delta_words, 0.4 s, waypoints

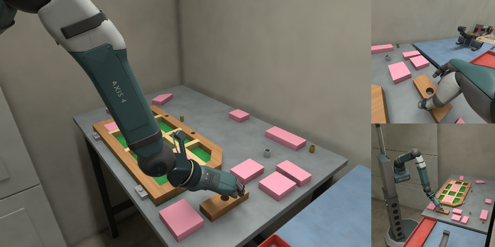R 78 470 495, 20 83 51, 93 0 -37, 49, tips 16 3 125, 15 90 126, 6 43 74. Base. Camera 524, -2 48 88, 100 5 0

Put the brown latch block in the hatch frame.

R right 1 down 32 near 3 cw 1 close 1t500500500i500500501m500500500 B500500500
